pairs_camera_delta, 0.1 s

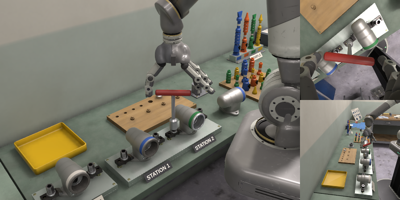R 79 -32 1095, 5 86 50, 100 -3 -4, 140, tips 0 -83 176, 30 124 157, 0 81 179, -30 124 158. Camera 1567, -5 -86 -50

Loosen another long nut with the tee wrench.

position x=+0 y=-1 z=+0 rotation rx=+0.0 ry=+1.0 rz=+0.6 thumb thumb_x=+0 thumb_y=+1 thumb_z=+0 index index_x=+0 index_y=+0 index_z=+0 middle middle_x=+0 middle_y=+0 middle_z=+0 ring ring_x=+0 ring_y=+1 ring_z=-1
